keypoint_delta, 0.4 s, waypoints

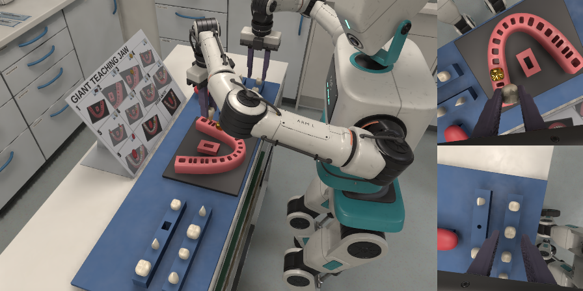R 140 683 1052, -1 100 0, 95 1 -32, 41. L -29 665 829, 1 100 -1, -62 0 -79, 30. Base. Camera 799, 0 70 71, 100 0 0

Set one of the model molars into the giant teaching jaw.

R500500500 L506521521520500526481499481 B500500500
